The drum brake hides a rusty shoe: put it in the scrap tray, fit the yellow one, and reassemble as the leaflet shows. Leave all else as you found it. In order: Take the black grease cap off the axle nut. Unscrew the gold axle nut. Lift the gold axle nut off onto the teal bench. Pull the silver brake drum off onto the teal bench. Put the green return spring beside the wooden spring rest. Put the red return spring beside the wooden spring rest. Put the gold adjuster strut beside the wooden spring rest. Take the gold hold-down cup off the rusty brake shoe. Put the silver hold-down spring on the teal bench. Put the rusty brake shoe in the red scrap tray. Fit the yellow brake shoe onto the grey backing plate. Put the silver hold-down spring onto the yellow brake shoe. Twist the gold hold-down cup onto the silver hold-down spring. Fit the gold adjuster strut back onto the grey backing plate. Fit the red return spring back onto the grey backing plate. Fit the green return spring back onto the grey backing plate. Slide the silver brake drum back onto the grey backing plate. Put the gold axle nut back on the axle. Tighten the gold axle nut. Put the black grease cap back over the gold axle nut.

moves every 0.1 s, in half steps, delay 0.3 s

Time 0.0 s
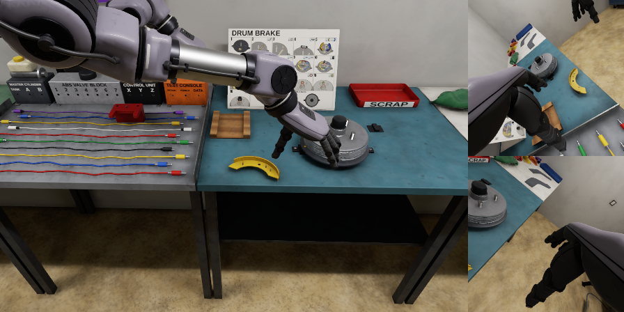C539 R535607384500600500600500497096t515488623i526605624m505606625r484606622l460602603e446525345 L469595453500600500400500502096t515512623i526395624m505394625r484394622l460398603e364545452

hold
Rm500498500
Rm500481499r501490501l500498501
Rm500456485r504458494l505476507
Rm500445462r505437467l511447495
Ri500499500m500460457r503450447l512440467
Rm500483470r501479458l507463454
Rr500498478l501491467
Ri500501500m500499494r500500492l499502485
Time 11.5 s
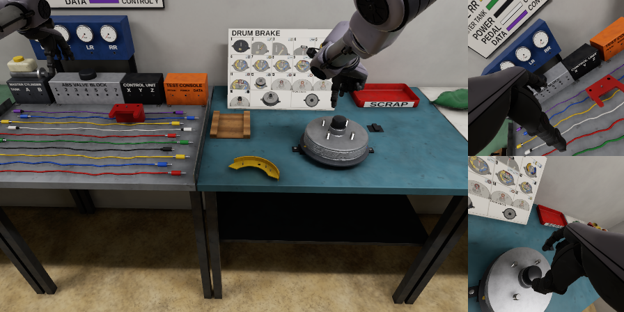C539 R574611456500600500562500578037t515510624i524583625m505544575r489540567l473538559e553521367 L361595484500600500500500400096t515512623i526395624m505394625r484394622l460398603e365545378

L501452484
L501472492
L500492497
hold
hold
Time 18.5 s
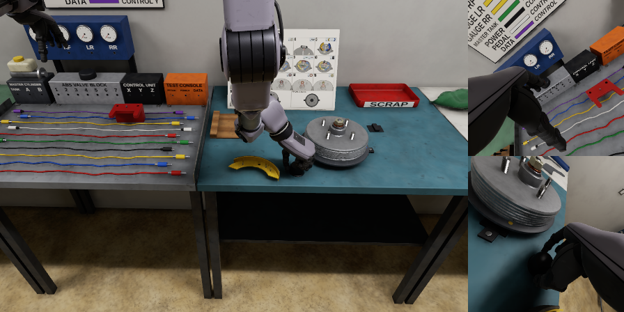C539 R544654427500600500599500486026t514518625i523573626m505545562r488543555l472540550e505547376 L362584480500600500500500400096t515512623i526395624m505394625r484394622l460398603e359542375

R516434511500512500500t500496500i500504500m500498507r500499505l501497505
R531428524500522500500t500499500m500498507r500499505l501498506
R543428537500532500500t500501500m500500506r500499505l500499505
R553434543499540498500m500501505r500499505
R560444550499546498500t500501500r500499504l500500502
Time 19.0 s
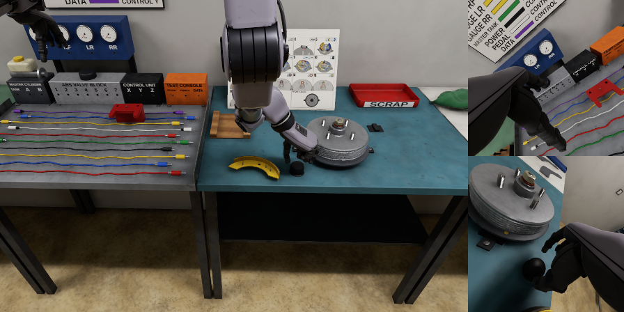C539 R546645427500600500598500483033t515513625i523579626m505543567r488542559l473539554e506545371 L362584480500600500500500400096t515512623i526395624m505394625r484394622l460398603e359542375

R565450553500548500500
R567454555498550501500
R567456555498550501500
R564458554499548498500
R560460550499546498500
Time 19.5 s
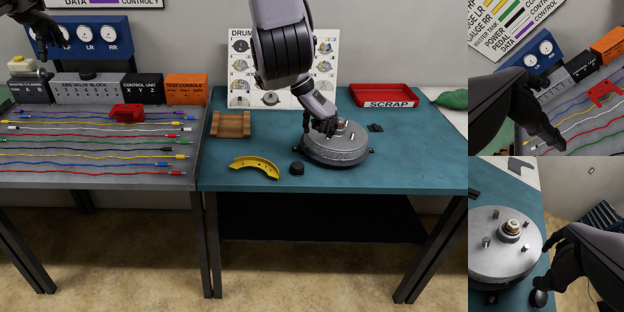C539 R560628439500600501586500448032t515514625i523579626m505544574r489540566l473538559e519546380 L362583480500600500500500400096t515512623i526395624m505394625r484394622l460398603e359542375

R545474536498534501500
R530488523498520501500
R513498510500510500500
hold
hold
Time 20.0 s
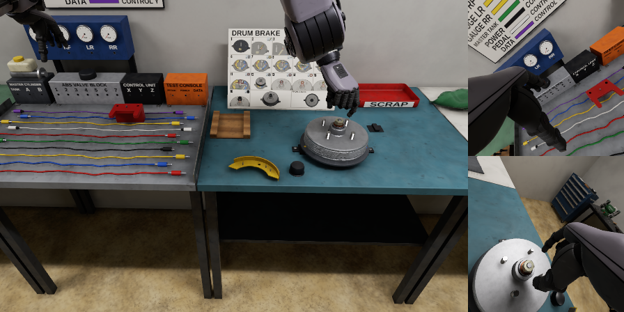C539 R575618452500600500557500418032t515514625i523579626m505544574r489540566l473538559e535545399 L362583480500600500500500400096t515512623i526395624m505394625r484394622l460398603e359542375

hold
R499520498499528498500t500502500i500498500
R498540497499550498500t500505500i499495500
R498544501500538500500
R499538498t500505500i499495500
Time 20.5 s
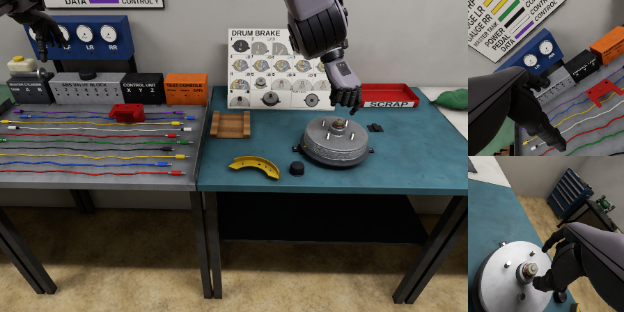C539 R577617454500600500554500416032t515514625i523579626m505544574r489540566l473538559e536545402 L362584480500600500500500400096t515512623i526395624m505394625r484394622l460398603e359542375

R499528498t500504500i500496500
R500518500i499496499
Rt501513498i499487497m500500498r500500498l500500499
R500502500t500501500i500499500m500500501r500499500l500500501
Ri500503501m500500501r500500501l500500501
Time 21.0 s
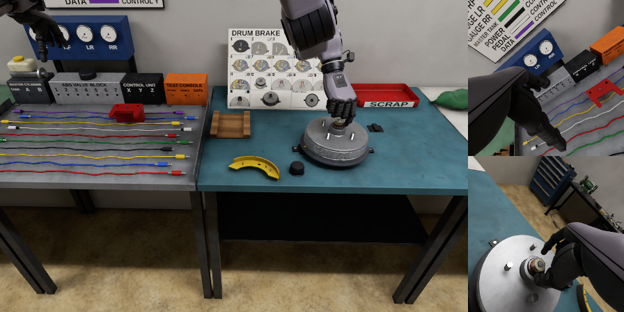C539 R576627453500600500531500405023t515520625i523572626m505544574r489540566l473538559e534546412 L362583480500600500500500400096t515512623i526395624m505394625r484394622l460398603e359542375

Rm500500501r500500501
Rt500501500i500499500
Rt500506500i499495500
hold
Rt500506500i500496500
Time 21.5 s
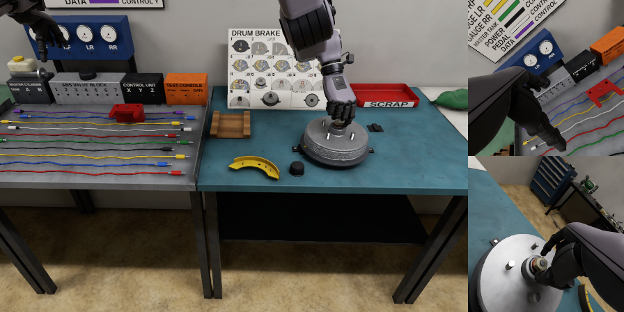C539 R577628453500600500531500405019t515523625i522570626m505544574r489540566l473538560e534546412 L362584480500600500500500400096t515512623i526395624m505394625r484394622l460398603e359542375

Rt500500499i499495500
Ri499495500
Rt501509498i500493498l500500499
Rt503529490i498477489m500500497r500500498l500500498
Rt506544479i497463477r500500497l500500497
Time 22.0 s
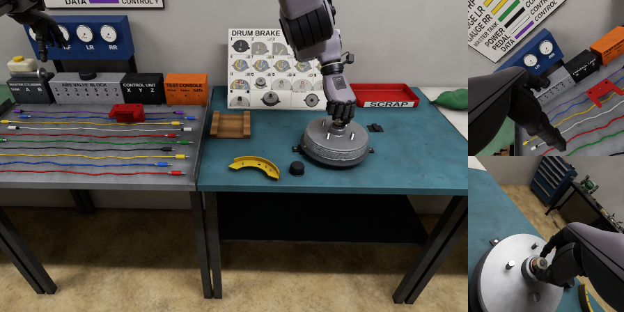C539 R577628453500600500532500405011t515527625i522564626m505544574r489540566l473538560e534546412 L362583480500600500500500400096t515512623i526395624m505394625r484394622l460398603e359542375

Rt507547474i497459472m500500497r500500497
Ri497459472m500500497r500500497l500500498
Rm500500497r500500497l500500498
Ri497458472m500500497r500500497l500500498
Rt509544475m500500497r500500497l500500498
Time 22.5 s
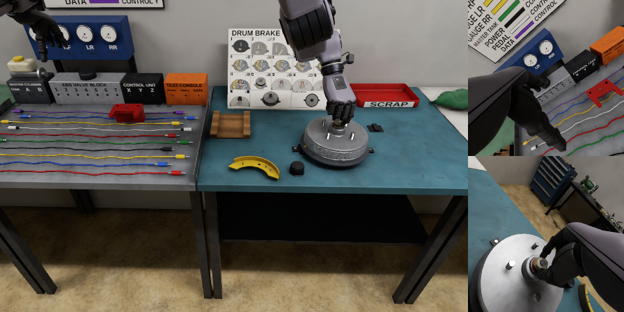C539 R577628453500600500531500405007t513530624i522561625m505544571r489540563l473538557e534546413 L362583480500600500500500400096t515512623i526395624m505394625r484394622l460398603e359542375

hold
R500500497500496500500m500500497r500501497l500501498
R500500497500484500500
R500500497500468500500m500500497l500501498
R502500496500458500500i496457471m500501498r500501499
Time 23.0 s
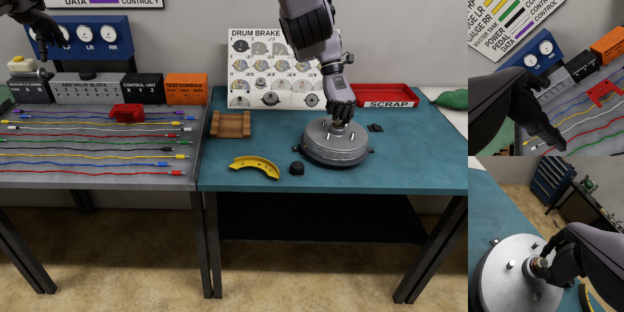C539 R577628454500600500531500405006t513531623i522562625m505544567r489540559l473538554e534546413 L362583480500600500500500400096t515512623i526395624m505394625r484394622l460398603e359542375

R502500496500452500500
R502500496500446500500m500501499r500502499l500501499
R502500496502442499500
R502500496502430499500
R502500496500424500500
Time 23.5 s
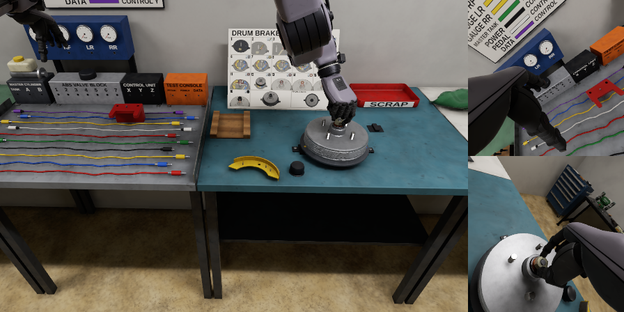C539 R577629453500600500555500417007t514531623i522562625m505545563r488542556l473539552e531547407 L362583480500600500500500400096t515512623i526395624m505394625r484394622l460398603e359542375

R501498494500448500500
hold
R501500494500496500500t514543476
hold
R501500494500492500500t514540479i497459475l500501500
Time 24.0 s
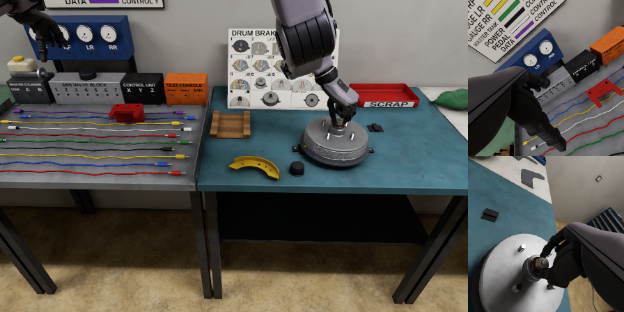C539 R577629454500600500590500456006t509533623i522562625m505545563r488543556l472540551e530546393 L362583480500600500500500400096t515512623i526395624m505394625r484394622l460398603e359542375

R502500496500462500500t513534484i497465481
R504500495500426500500t512528489i498470486
R505500496500408500500t510525491i498473488
R504500499500402500500t508524492i498476490
R502500503500400500500t505523492i498478491
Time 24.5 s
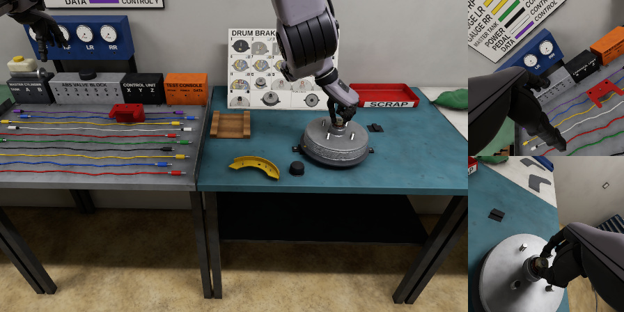C539 R577629453500600500596500470007t512532623i522562625m505545562r488543556l472540551e530546389 L362583480500600500500500400096t515512623i526395624m505394625r484394622l460398603e359542375

R501500502502406499500t504522493i498480492
R498500501503442500500t503521493i498481492
Rt503520494
R498500501501496502500t502519494
Rt503518495i498482493
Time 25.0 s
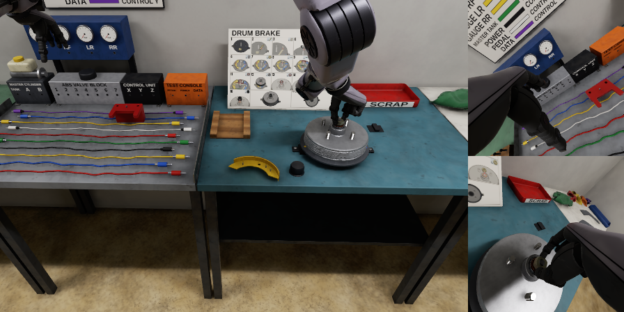C539 R578628453500600499585500553009t517529624i522562625m505545562r488543556l472541551e538536374 L362584480500600500500500400096t515512623i526395624m505394625r484394622l460398603e359542375

hold
hold
hold
R500500500500502500500t502509498i499491497
R500500500500504500500t500500499i500499500
R498502501500506500500t500499500i500501500
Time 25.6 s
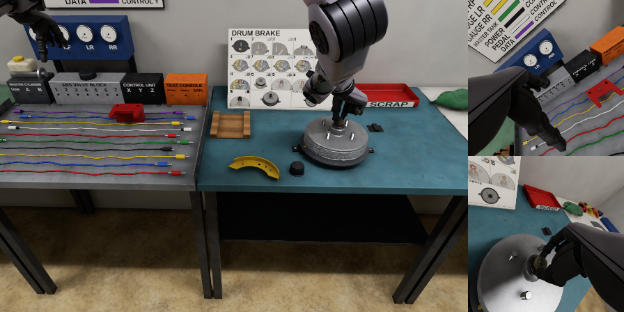C539 R578628453500600500579500561009t516530624i522562625m505545562r488543556l472541551e540535373 L362584480500600500500500400096t515512623i526395624m505394625r484394622l460398603e359542375

R498502501500510500500
R499500498500522500500t501500500i500501500
R499500498500540500500t500499500
R497500500500568500500t500495500i500504500m500500501
R497500500500592500500t500493500i501507500m500499505r500498505l500498504
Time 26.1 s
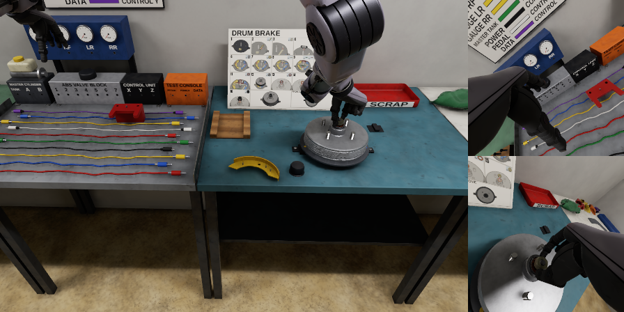C539 R578628453500600500583500556012t516528625i522564626m505545562r488543556l472541551e539536373 L362584480500600500500500400096t515512623i526395624m505394625r484394622l460398603e359542375

R497500500499604498500t500496500m500499506r500499505l500499504
R497500500497606500500t499499500i500502500m500500506r500499505l500499504
R497500502498606501500m500500506r500499505l500499504
R497500502498606501500m500499505r500499505l500499504
R498500501497606500500r500499504l500499503
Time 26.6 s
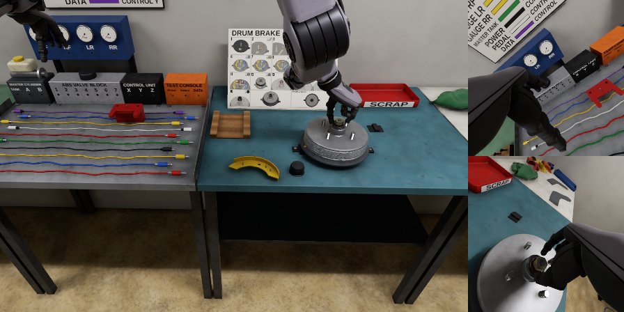C539 R577628453500600501599500486021t516522625i523571626m505544568r488542560l472539555e532543383 L362584480500600500500500400096t515512623i526395624m505394625r484394622l460398603e359542375

R498500501497606500500m500500502
R500498503498608501500
R500498503498598501500
R501498502498564501500
R500498500498524501500
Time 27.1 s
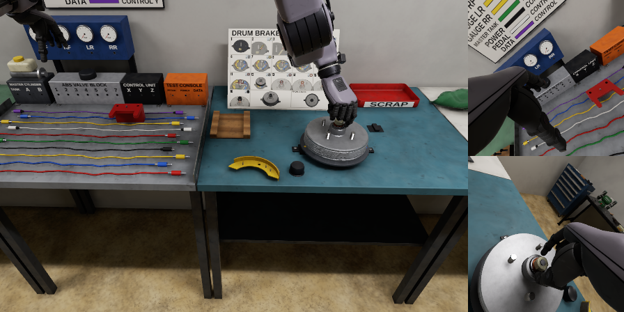C539 R577629453500600501543501410020t515522625i523571626m505543574r489540566l473538559e532547407 L362583480500600500500500400096t515512623i526395624m505394625r484394622l460398603e359542375

hold
hold
R501500502498496501500t500502500i500498500
R501502502498492501500t500506500i499495500
R498502501500492500500t500509500i499492500
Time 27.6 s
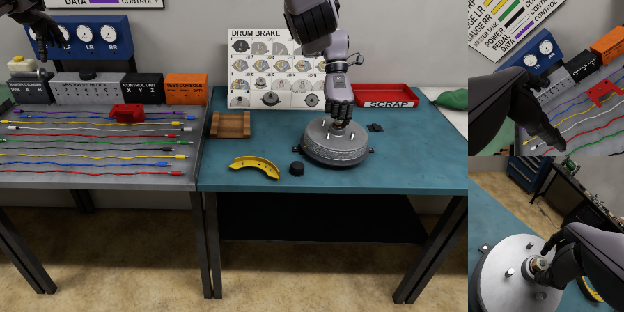C539 R576628453500600500507500400020t515522625i523570626m505544574r489540566l473538559e536544417 L362584480500600500500500400096t515512623i526395624m505394625r484394622l460398603e359542375

R500500500500488500500t500505500i500495500
R502500499500476500500t500505500i499494500
R502500499500462500500t500504499i499495499
R500500497500434500500t501511497i499489496m500500497r500500498l500500498
R500500497502408499500t502517494i499484493r500500497
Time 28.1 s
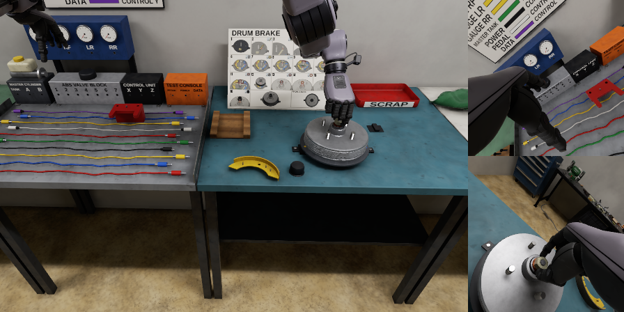C539 R577628454500600500516500401011t515528625i522565626m505544574r489540566l473538559e535544417 L362584480500600500500500400096t515512623i526395624m505394625r484394622l460398603e359542375

R500500497502398499500t502518494i499484493m500500497r500500497l500500497
R503500498500394500500t502518494i499483494m500500497r500500497
R503500498500394500500m500500497r500500497l500500498
R503498498502396499500m500500497r500500497l500500498
R503498498503396500500m500500497r500500497l500500498
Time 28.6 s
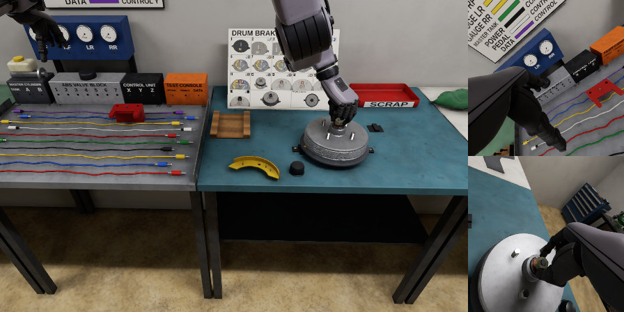C539 R577629453500600500578500437008t515530624i522563625m505544571r489540563l473538556e531547402 L362583480500600500500500400096t515512623i526395624m505394625r484394622l460398603e359542375

R504498499503394500500
R504498499503394500500t503517495m500500497r500501497l500501498
R504498499501402502500
R503498500501438502500m500500497l500501498
Rm500501498r500501499
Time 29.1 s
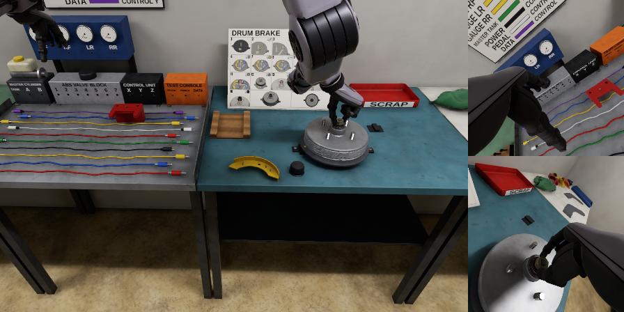C539 R578629453500600499596500529008t514530624i522563625m505544566r489540558l473538554e534541379 L362583480500600500500500400096t515512623i526395624m505394625r484394622l460398603e359542375

hold
Rr500502499l500501499
hold
hold
hold
R504498499
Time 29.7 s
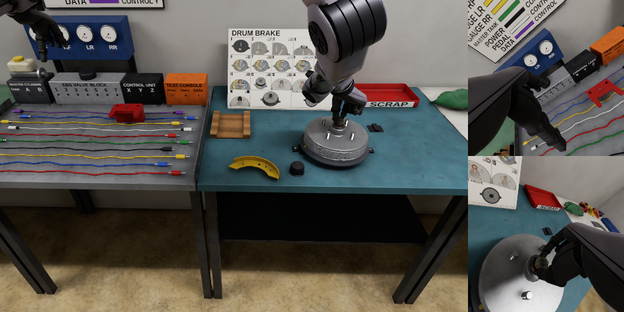C539 R578628453500600500579501562009t514530624i522563625m505545563r488543556l472540551e540535373 L362583480500600500500500400096t515512623i526395624m505394625r484394622l460398603e359542375

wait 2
R502498499500502500500t503514497i499487496
R502498499500504500500t501505499i500496499
R502498499500506500500t500499500i500501500
R502498499500510500500
R502500499499524498500t500499500
R500500500500540500500i500501500
R498500501500566500500t500498500i500503500
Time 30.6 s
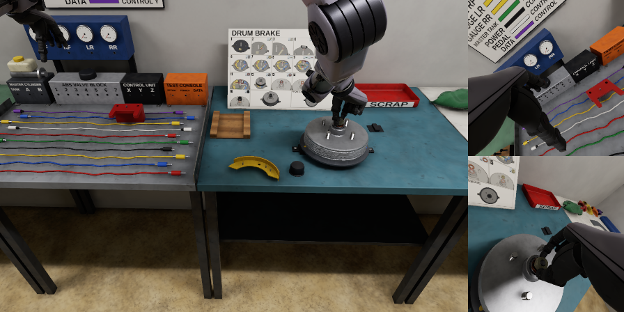C539 R578628453499600500580501560011t514528625i522564626m505545563r488543555l472540551e540535373 L362583480500600500500500400096t515512623i526395624m505394625r484394622l460398603e359542375

R497500500500590500500t500494499i500506500m500499503r500499503l500499502
R496500501499606498500t501494499m500499507r500499505l501498505
R496500501497606500500m500498507r500499505l501498506
R496500501497608500500t501499500m500500506r500499505l500499505
R497500502497606500500t500501501m500500505r500499505l500500504
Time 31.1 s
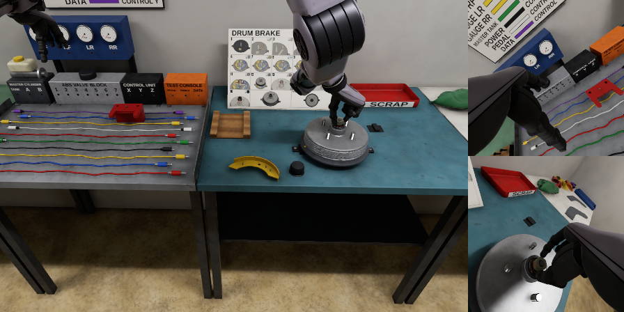C539 R578628453499600501599501515016t514525625i522567626m505544564r488543556l472540551e534541379 L362584480500600500500500400096t515512623i526395624m505394625r484394622l460398603e359542375

R497500502498608501500r500498504
R497500502498606501500t500501500r500499503
R498500501497604500500
R500500503497600500500
R500498503498566501500
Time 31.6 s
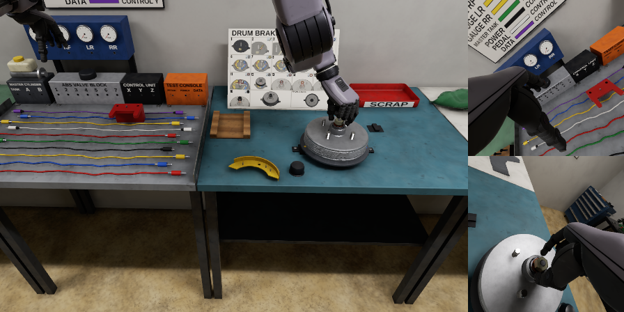C539 R577628453500600501567501426020t515522625i523570626m505543573r489541565l473538559e531547402 L362583480500600500500500400096t515512623i526395624m505394625r484394622l460398603e359542375

hold
R498502497498504501500
R500500500
Rt500501500i500498500
R500500500500496500500t500505500i500494500
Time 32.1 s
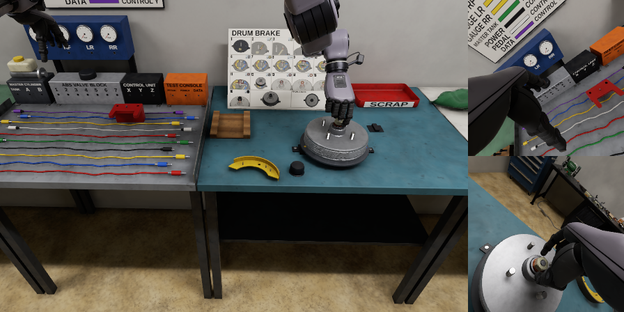C539 R577628454500600500507500400019t515522624i523570626m505543574r489540566l473538559e536544417 L362584480500600500500500400096t515512623i526395624m505394625r484394622l460398603e359542375

R500502500501492502500t500508500
R498500501501490502500t500510500i500494500
R500500500500488500500t500504500i500494500
R500500497500478500500t500501499i499496499
R500500497500460500500t501507497i499490496m500500498r500500498l500500499
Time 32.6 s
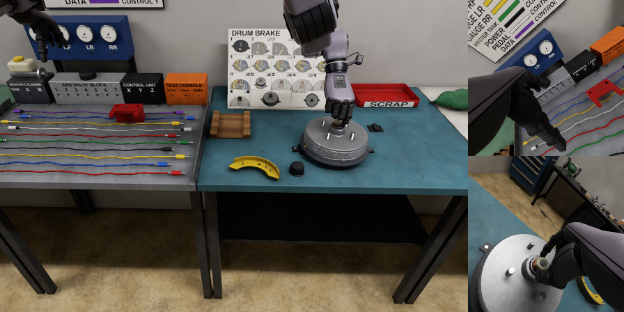C539 R577628454500600500510500400013t515526624i522565626m505543574r489540566l473538559e536544417 L362584480500600500500500400096t515512623i526395624m505394625r484394622l460398603e359542375

R502502499502434499500t502515495i499485494m500500497r500500497l500500497
R502500499502410499500t502517495i499485494m500500497r500500497
R502500499502396499500i499484494m500500497r500500497l500500498
R502500499502396499500m500500497r500500497l500500498
R502498499502396499500m500500497r500500497l500500498
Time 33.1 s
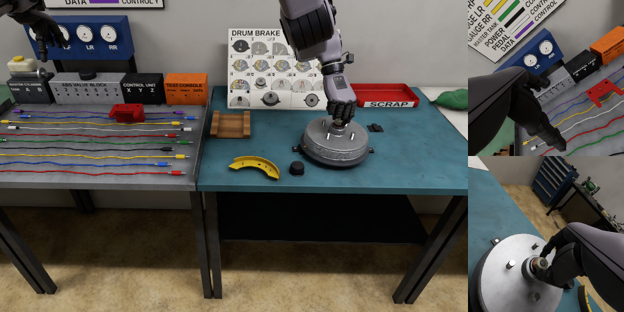C539 R577628453499600500540500409009t515529624i522563625m505543572r489540564l473538558e533546410 L362583480500600500500500400096t515512623i526395624m505394625r484394622l460398603e359542375

R503498500502396499500m500500497r500500497l500500498
R503500500502396499500
R503498500502396499500m500500497r500501497l500501498
R503498500501396502500
R503500500501404502500
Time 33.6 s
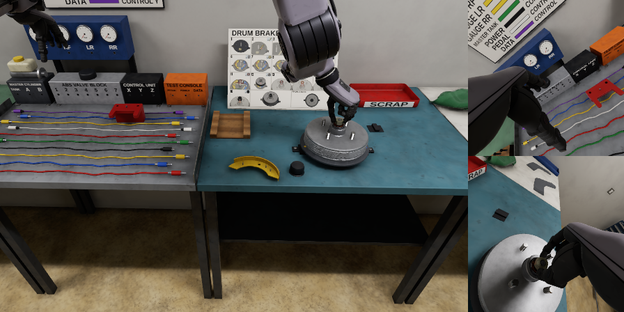C539 R577628453500600500598500481008t514529624i522562625m505543567r489540559l473538554e531545387 L362583480500600500500500400096t515512623i526395624m505394625r484394622l460398603e359542375

R503498500503438500500m500501498r500501499l500501498
hold
hold
hold
R502500499501502502500t502512497i499488496r500501500
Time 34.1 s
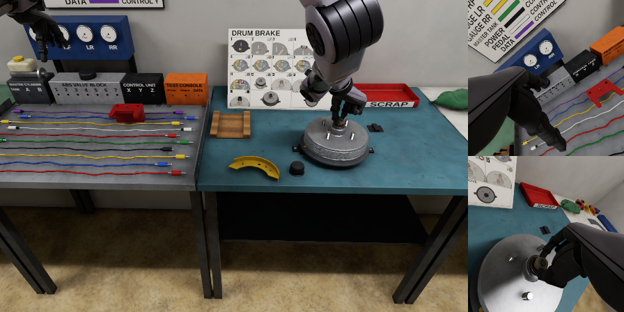C539 R578628453500600499582500558008t514529624i522562625m505543564r488541557l473539552e540535373 L362584480500600500500500400096t515512623i526395624m505394625r484394622l460398603e359542375

R502500499500504500500t501504499i500496499r500501500
R502498499500506500500t500499500i500501500r500499500
R500500500500510500500r500499500
R500500500500524500500t500499500i500501500
R498500501500540500500
